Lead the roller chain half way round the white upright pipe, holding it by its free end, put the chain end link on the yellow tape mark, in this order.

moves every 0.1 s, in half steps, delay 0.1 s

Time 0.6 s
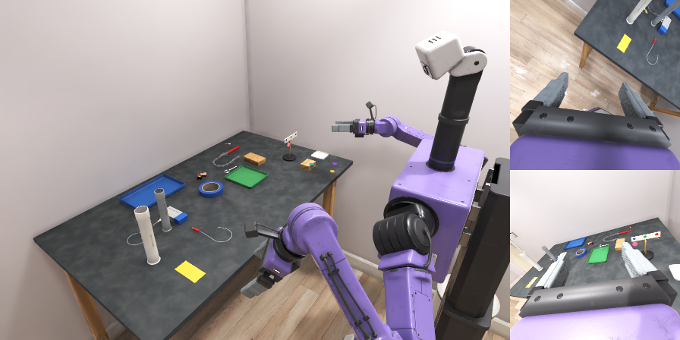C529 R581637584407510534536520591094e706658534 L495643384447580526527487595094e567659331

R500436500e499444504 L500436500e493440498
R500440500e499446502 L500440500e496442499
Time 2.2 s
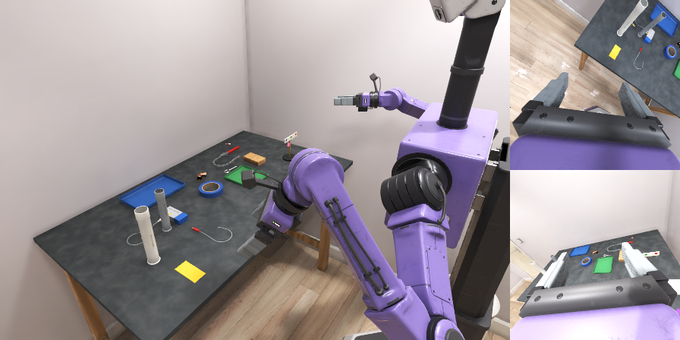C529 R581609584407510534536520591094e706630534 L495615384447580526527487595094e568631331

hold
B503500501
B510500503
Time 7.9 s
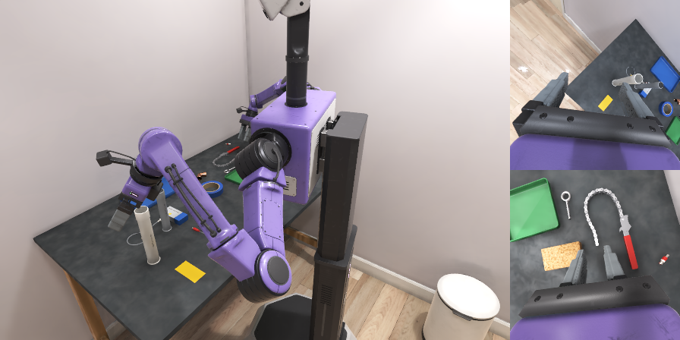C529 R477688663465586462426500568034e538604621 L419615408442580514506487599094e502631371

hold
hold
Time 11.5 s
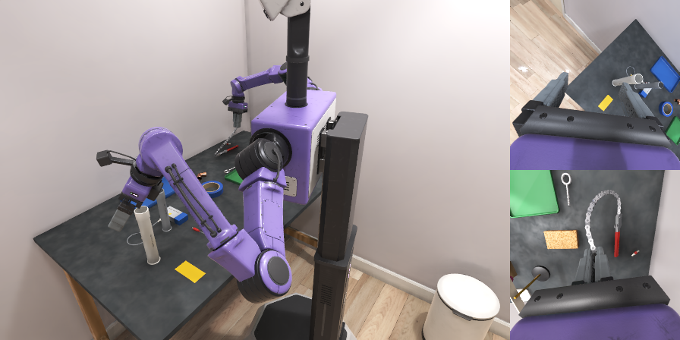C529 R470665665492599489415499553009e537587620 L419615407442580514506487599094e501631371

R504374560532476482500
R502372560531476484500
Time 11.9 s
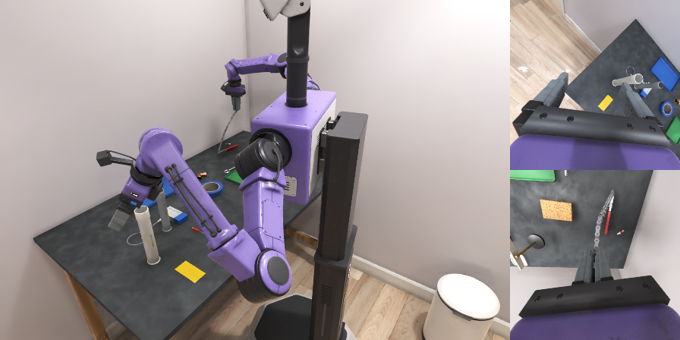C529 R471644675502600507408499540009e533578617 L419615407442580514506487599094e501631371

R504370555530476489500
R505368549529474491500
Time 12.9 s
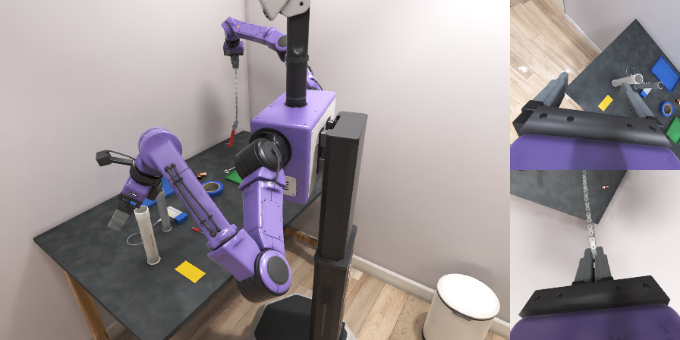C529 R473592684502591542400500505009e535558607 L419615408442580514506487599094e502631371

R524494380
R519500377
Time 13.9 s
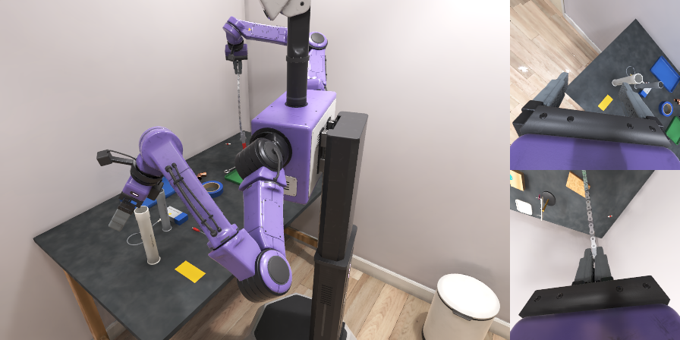C529 R478589634501590544400500502009e559559609 L419615408442580514506487599094e501631371

R481502378e464492499
R476502380
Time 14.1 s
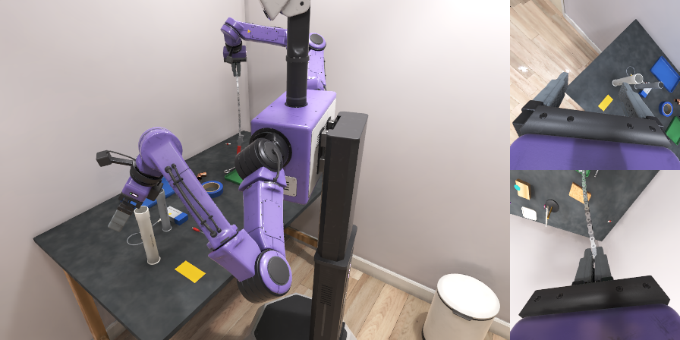C529 R477589623501590544400500502009e557560610 L419615407442580514506487599094e502631371

R471502377
R465502379
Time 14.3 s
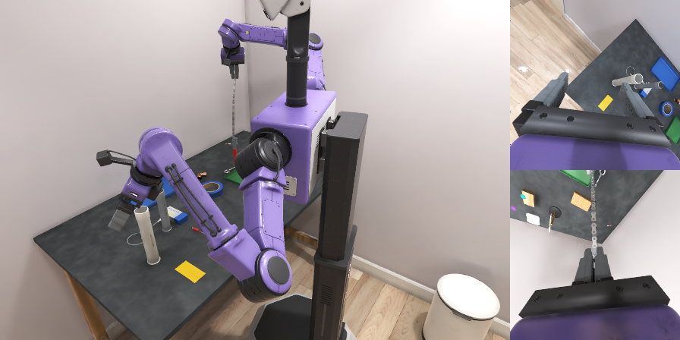C529 R475589614501590544400500502009e554559609 L419615408442580514506487599094e502631371

R459500381
R455500382496498501500
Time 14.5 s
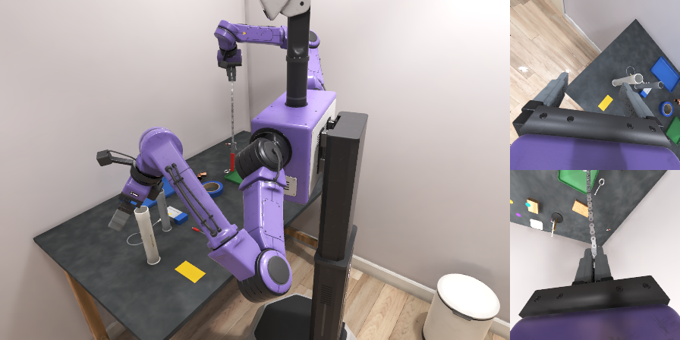C529 R473589603501590544400500502009e549556607 L419615408442580514506487599094e502631371

R452502385
R448502386
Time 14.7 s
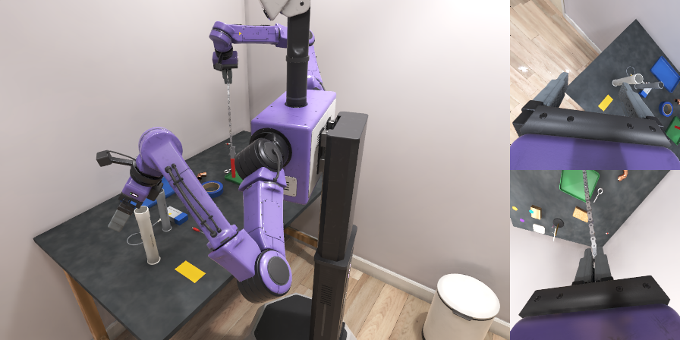C529 R469589594501590544400500502009e544553604 L419615407442580514506487599094e502631371

R442502388
R439502391
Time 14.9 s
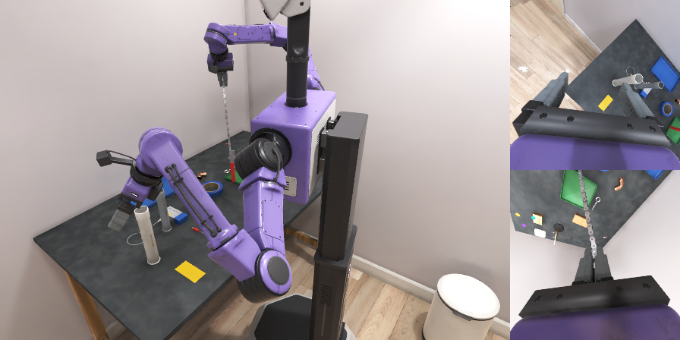C529 R465589584501590544400500501009e537550601 L419615407442580514506487599094e502631371

R440502399
R443502409498498501500
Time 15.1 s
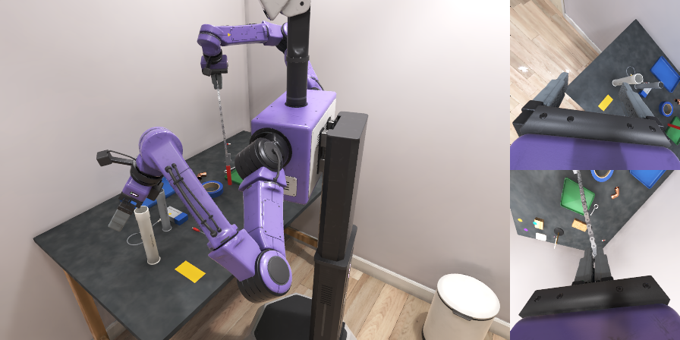C529 R460589575501590544400500501009e530548596 L419615407442580514506487599094e502631371

R451502423
R458502438
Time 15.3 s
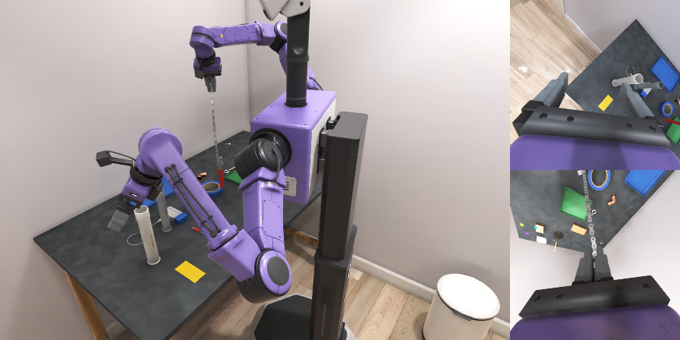C529 R455590567501590544400500501009e523547591 L419615407442580514506487599094e502631371

R469502453
R477500465
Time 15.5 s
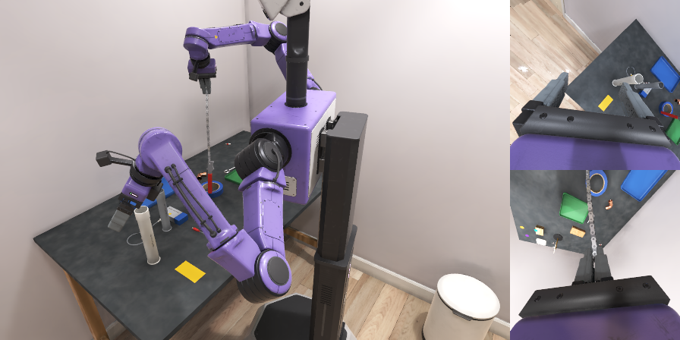C529 R451590561501590544400500500009e518546587 L419615407442580514506487599094e502631371

hold
R495500491
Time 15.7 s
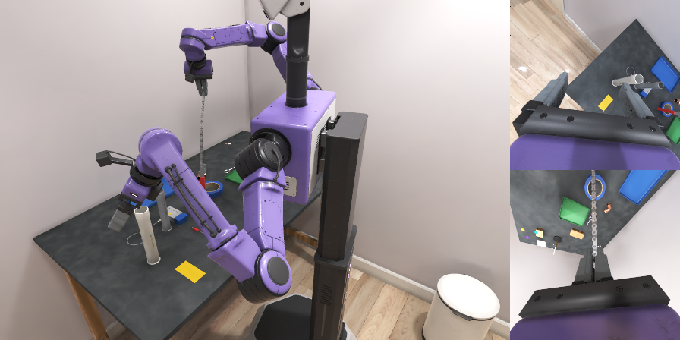C529 R448590558500590543400500500009e516546585 L419615407442580514506487599094e502631371

hold
hold
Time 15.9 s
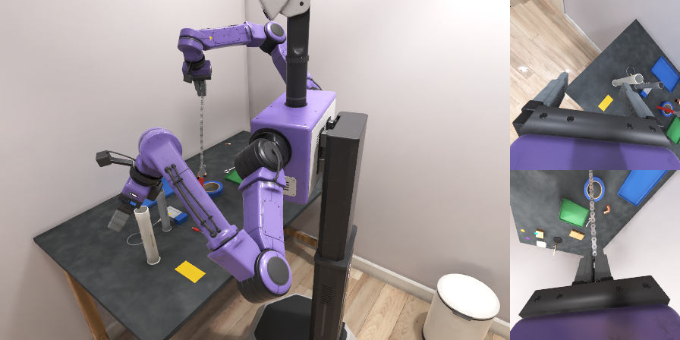C529 R448590557500590543400500500009e515546584 L419615407442580514506487599094e502631371

hold
hold
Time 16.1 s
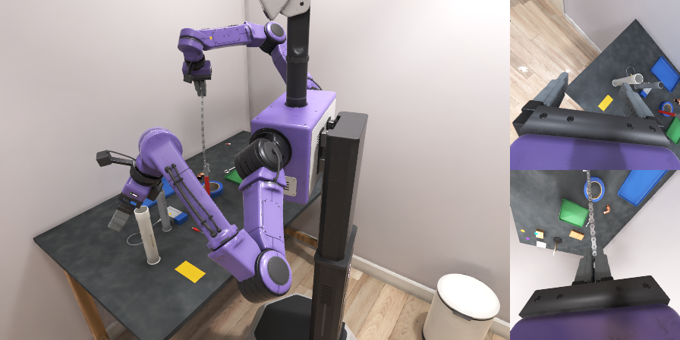C529 R448590557500590543400500500009e515546584 L419615407442580514506487599094e502631371

hold
hold
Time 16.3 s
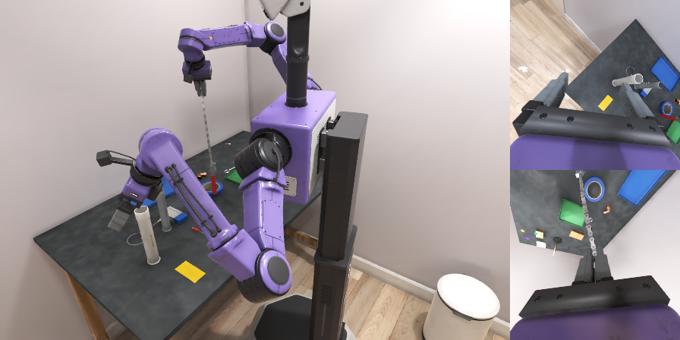C529 R448590557500590543400500500009e515546584 L419615407442580514506487599094e502631371

B500500501
B500500502
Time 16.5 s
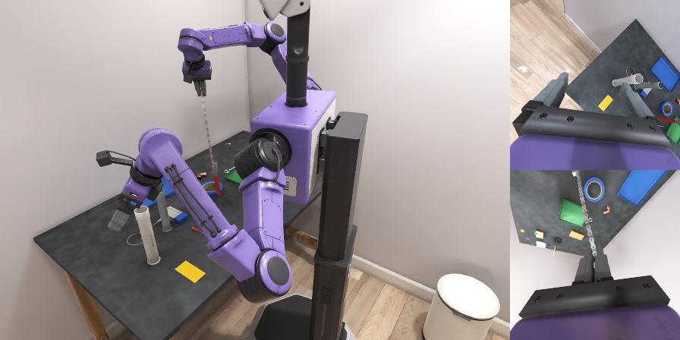C529 R448590557500590543400500500009e515546584 L419615407442580514506487599094e502631371

B500500504
B500500505
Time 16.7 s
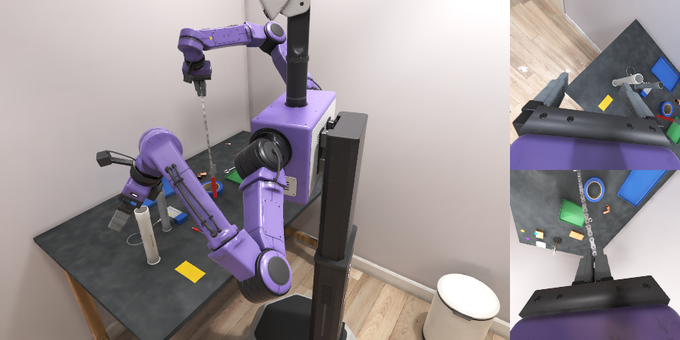C529 R448590557500590543400500500009e514546584 L419615407442580514506487599094e502631371

B500500507
B500500507
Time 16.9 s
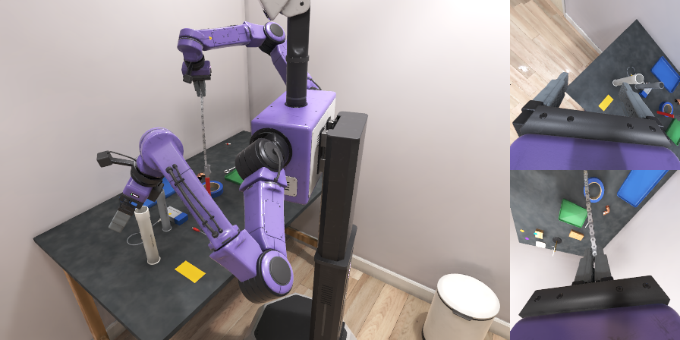C529 R447590556500590543400500500009e514546584 L420615407442580514505487599094e503631370

B500500508
B500500509
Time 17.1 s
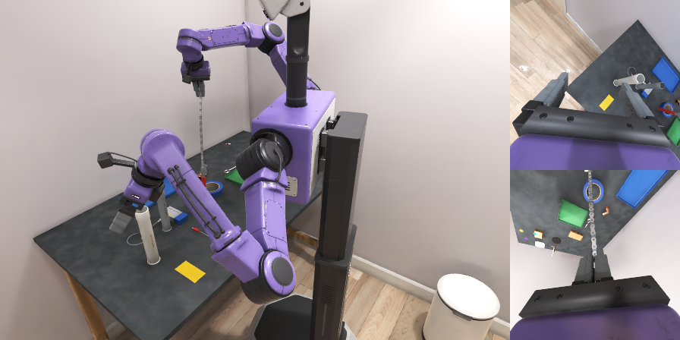C529 R446590555499590543400500498009e513546583 L421615405442580513504487599094e504631370

B500500511
B500500512
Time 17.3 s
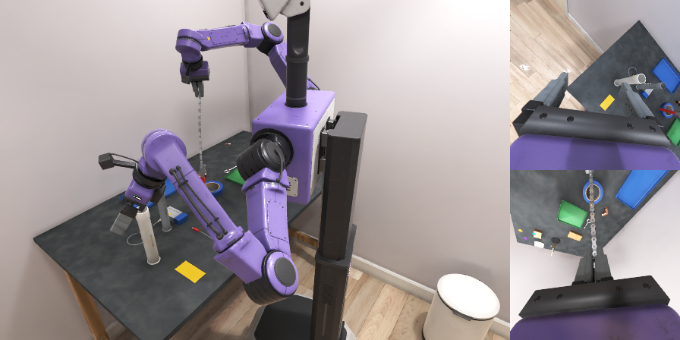C529 R446590554499590543400500497009e512546583 L422615404442580512503487599094e505631369

B500500512
B500500513
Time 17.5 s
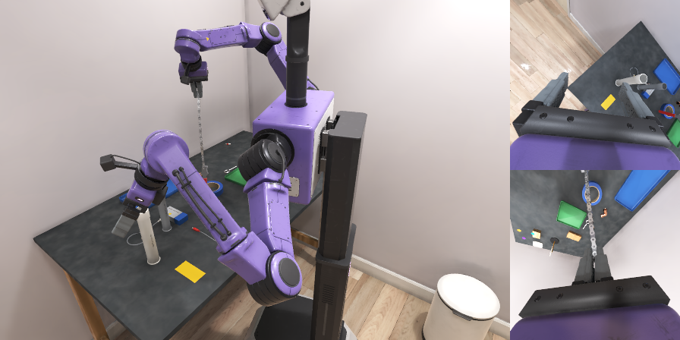C529 R444590553498590543400500496009e510546583 L423615402442580511501487599094e507631369

B500500514
R500498500 B500500515
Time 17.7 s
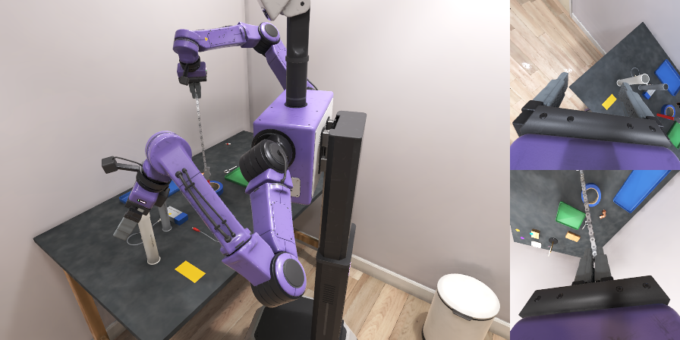C529 R443590551497590543400500494009e508546582 L425615400441580510499487599094e509631368

B500500516
B500500517
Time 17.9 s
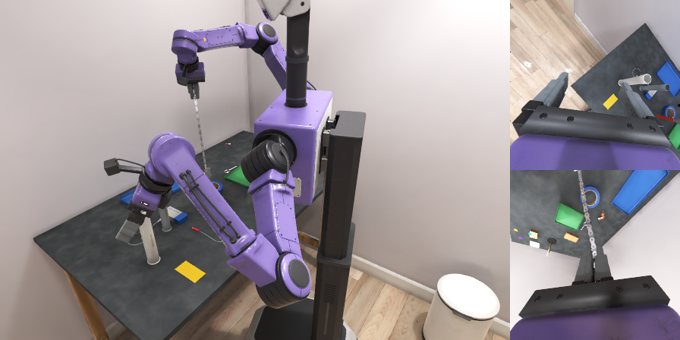C529 R442590549496590543400500492009e506546581 L427615397441580509497487599094e512631368

B500500518
B500500519
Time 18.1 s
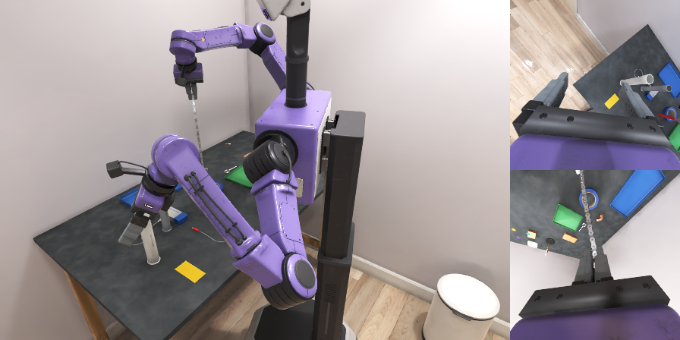C529 R440590546495590543401500489009e504546580 L429615394441580508495487599094e515631367

B500500520
L502500499 B500500521
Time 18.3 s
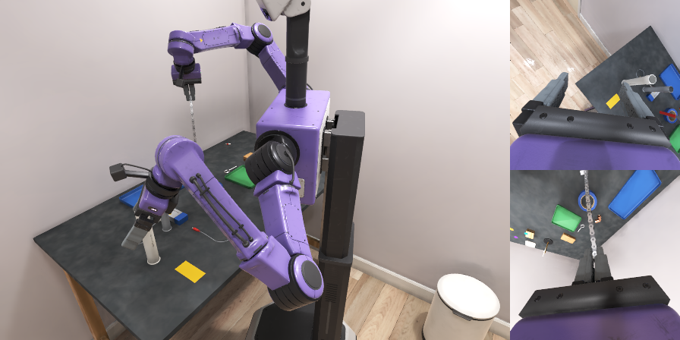C529 R439590544494590543401500487009e501546579 L431615391441580506492487599094e518631366

B500500521
B500500522
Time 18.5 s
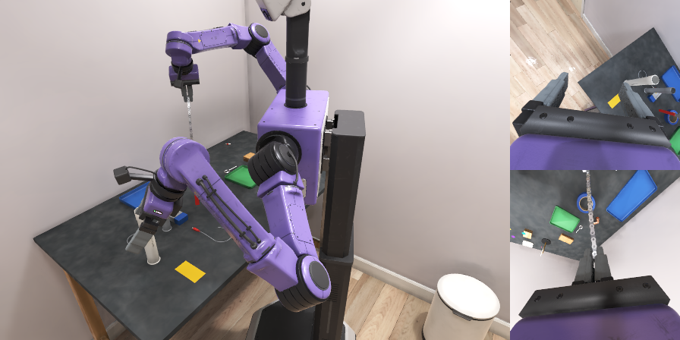C529 R437590541493590542401500484009e499546578 L434615388441580504489487599094e521631366

B500500522
B500500523
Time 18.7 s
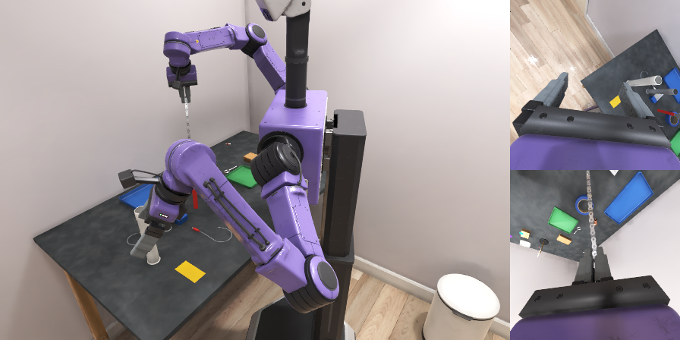C529 R436590538492590542402500481009e496546577 L436615386441580503487487598094e525632365

B500500523
B500500524
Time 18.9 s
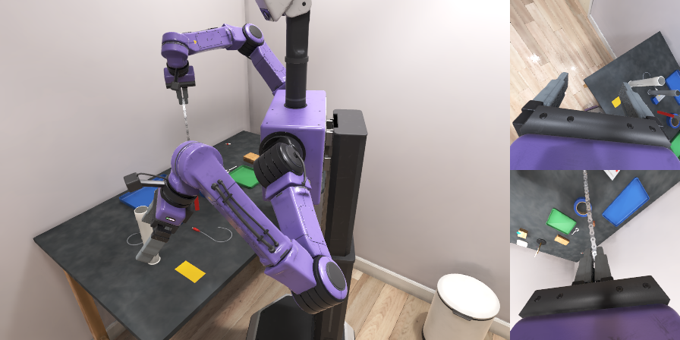C529 R434590534490590542403500477009e493546575 L441615382441580500483487598094e529632365

B500500525
B500500525
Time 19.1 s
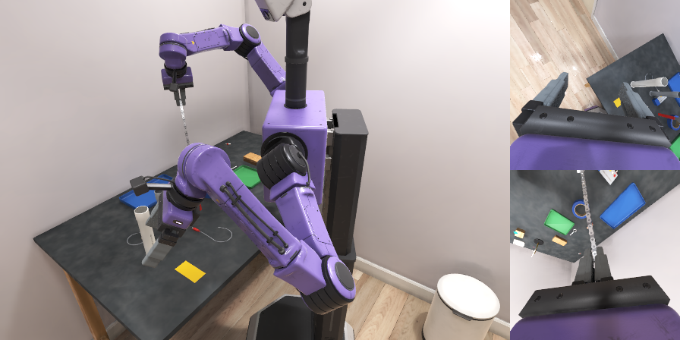C529 R432590530489590542403500474009e490546574 L444615378441580498480487597094e533632364

B500500526
B500500526
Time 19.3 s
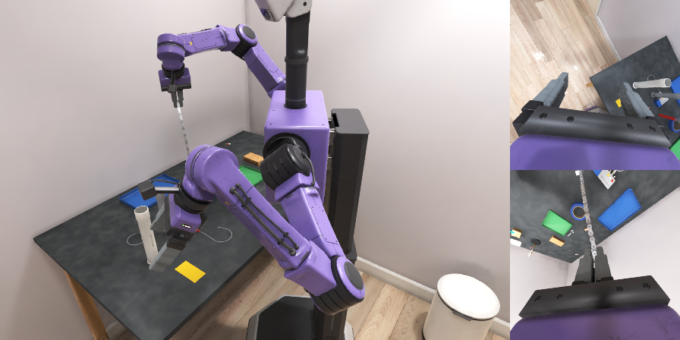C529 R431590526487590541404500471009e487546572 L448615375441580496476487596094e538632364

B500500526
B500500526
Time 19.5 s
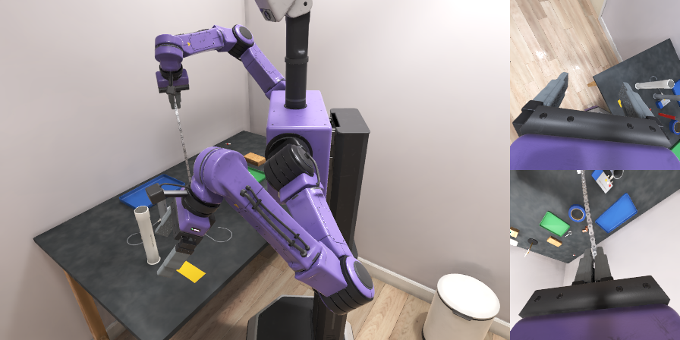C529 R430590523486590541405500468009e483546570 L451615372441580495473487596094e542632364

B500500526
B500500527
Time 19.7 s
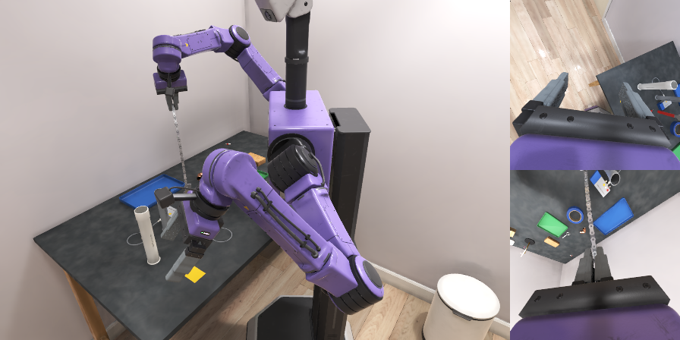C529 R428590518484590540407500464009e480546567 L457615368441580492469487594094e547632364

B500500527
B500500527
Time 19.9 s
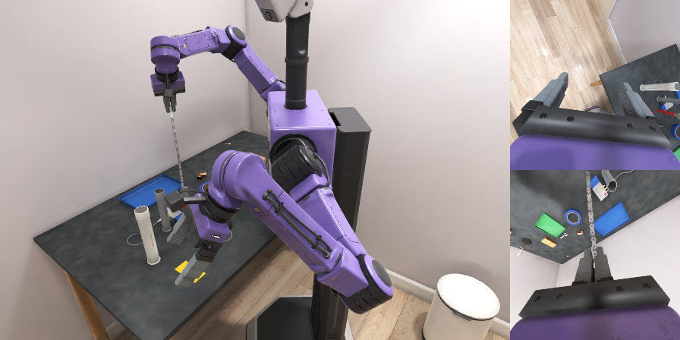C529 R427590515483590540408500461009e477546565 L460615366441580490466487593094e551632365

B500500526
B500500526
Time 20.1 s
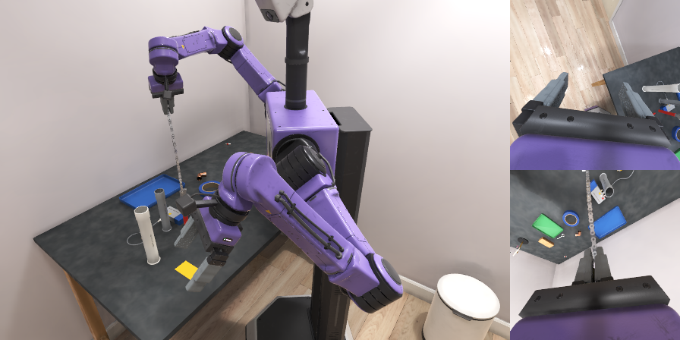C529 R426590509481590539410500456009e474546562 L466615362442580487462487591094e556632365

B500500526
B500500527
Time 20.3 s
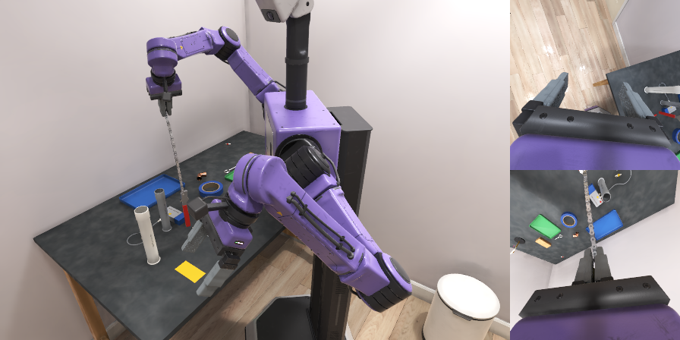C529 R425590505480590538412500453009e471546560 L471615359442580485458487590094e561632366

B500500526
B500500526
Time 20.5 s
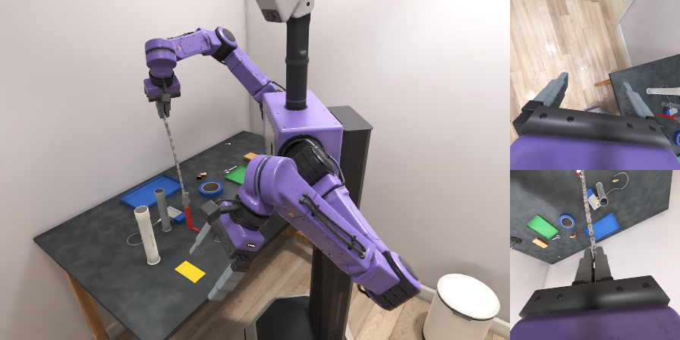C529 R425590501479590537413500451009e469546557 L474615357443580484456487589094e565632367

B500500525
B500500525
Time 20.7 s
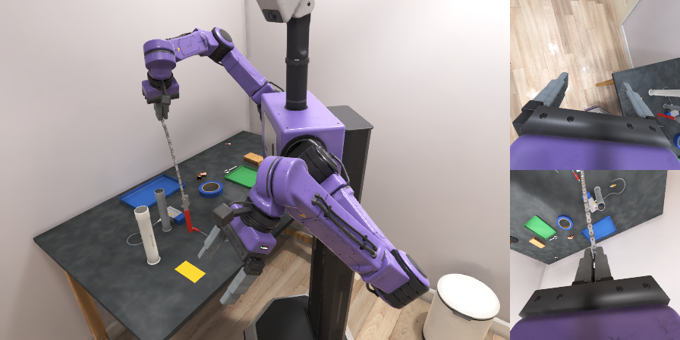C529 R424590496477590536415500447009e466546554 L480615354444580481452487587094e570632368

B500500525
B500500525
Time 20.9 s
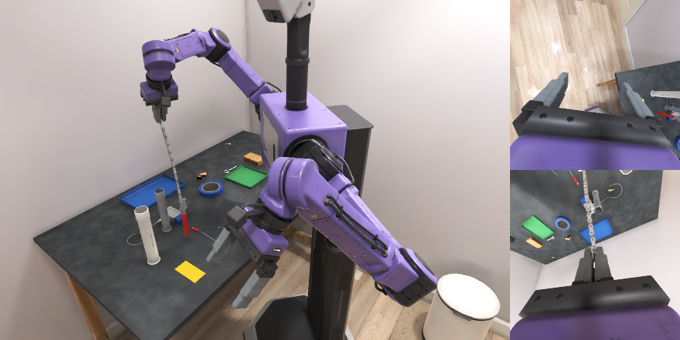C529 R424590493476590536417500444009e464546552 L484615353444580479449487585094e574632369

B500500524
B500500523
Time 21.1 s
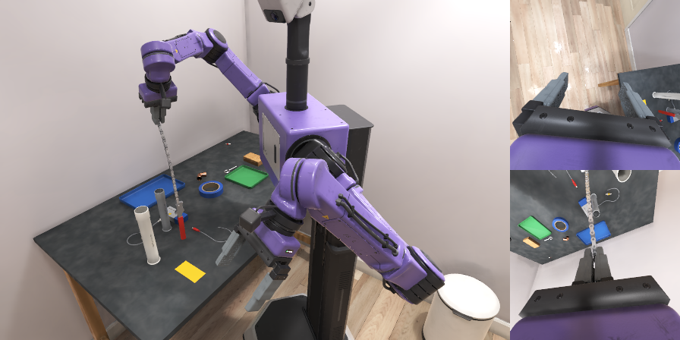C529 R424590488474590535420500441009e461546549 L490615350445580477446487583094e578632370

B500500522
B500500522
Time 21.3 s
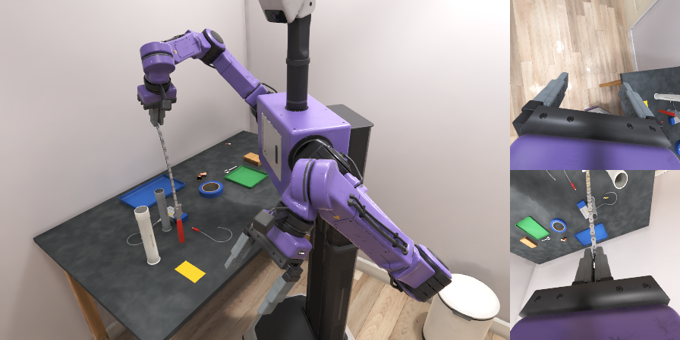C529 R424590484473590534422500438009e459546546 L495615349446580475443487581094e582632371

B500500521
B500500521
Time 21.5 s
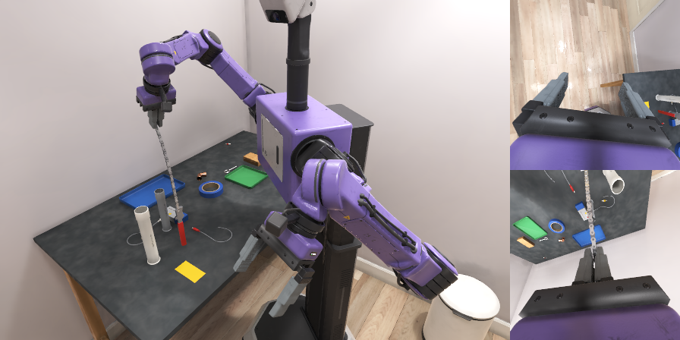C529 R424590481473590533423500436009e457546544 L498615348447580474441487580094e585632373

B500500520
B500500519
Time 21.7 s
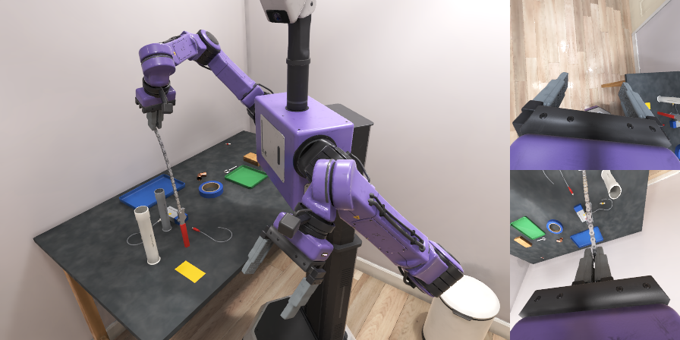C529 R424590476471590532425500433009e456546541 L503615346448580472438487577094e589632374

B500500518
B500500517
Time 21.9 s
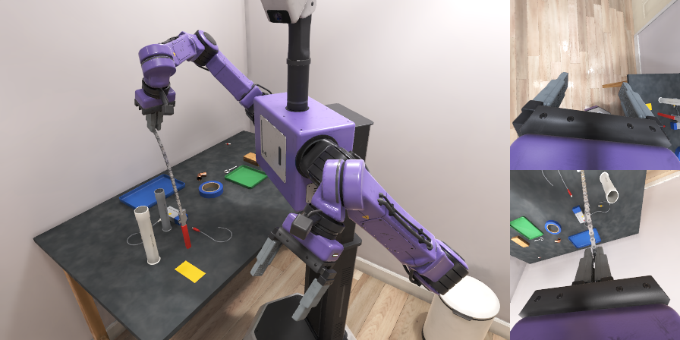C529 R424590473470590531427500431009e454546539 L507615345448580470436487576094e592632376

B500500517
B500500516
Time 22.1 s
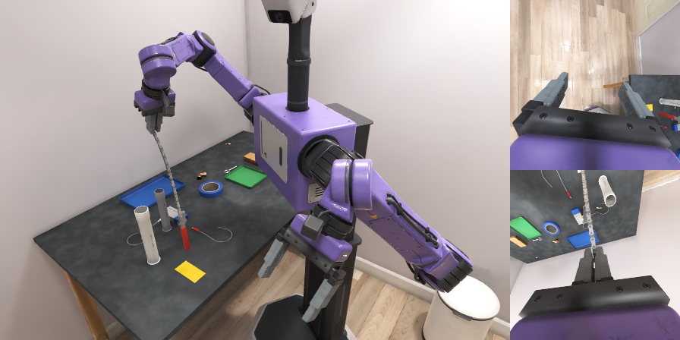C529 R425590471470590531429500430009e453546537 L510615345449580469435487574094e595632377

B500500515
B500500513
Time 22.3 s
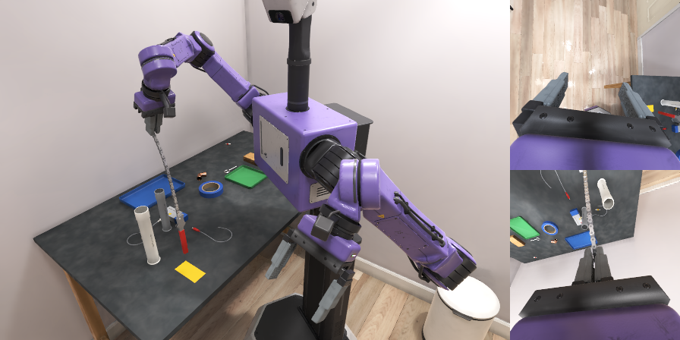C529 R425590468469590530431500428009e452546534 L514615344450580468432487572094e597632378

B500500512
B500500512
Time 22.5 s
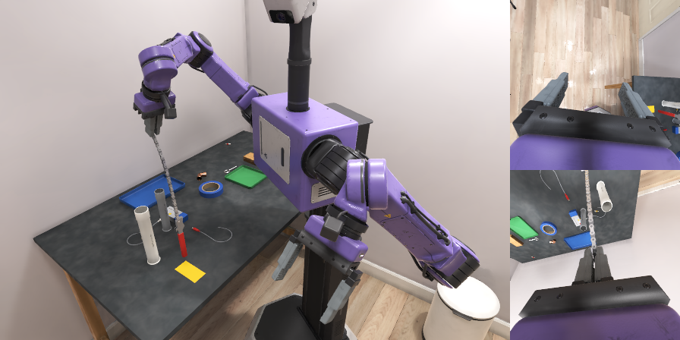C529 R425590466469590529432500427009e451546533 L516615343450580467431487571094e599632379

B500500511
B500500510
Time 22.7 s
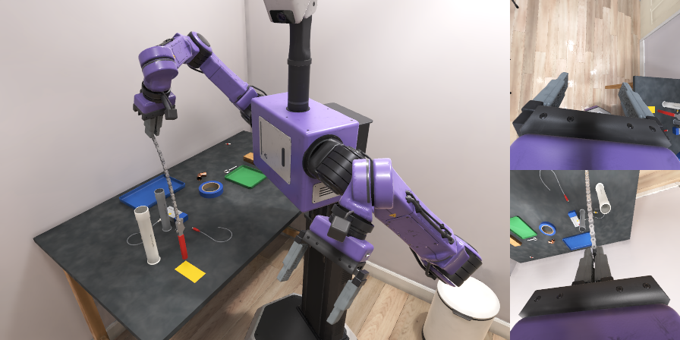C529 R426590463468590529433500425009e450546531 L519615343451580466430487570094e601632380

B500500508
B500500507
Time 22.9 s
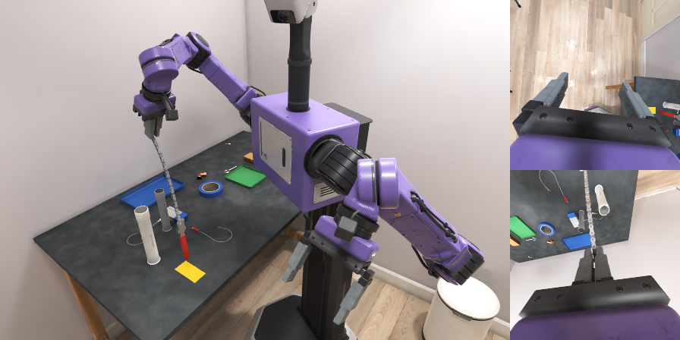C529 R426590462468590528434500425009e449546530 L521615343452580465429487569094e603632381

R500498500499500498500 B500500506
B500500505
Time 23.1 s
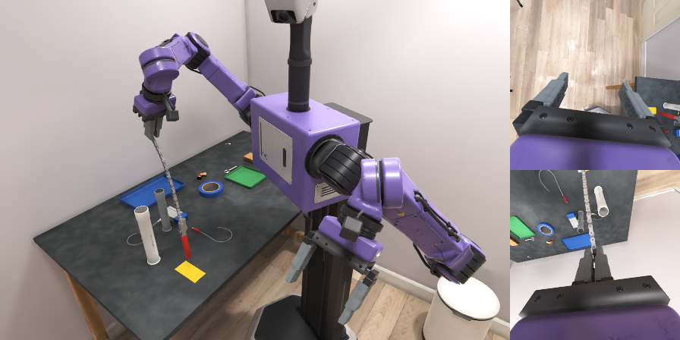C529 R426590460467590528435500424009e449546529 L523615342452580465428487568094e604632382

B500500504
B500500503
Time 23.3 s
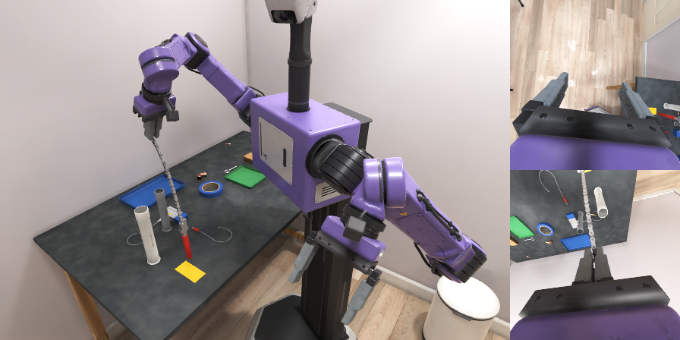C529 R426590460467590528436500423009e449546528 L524615342452580464427487568094e605632382

hold
hold
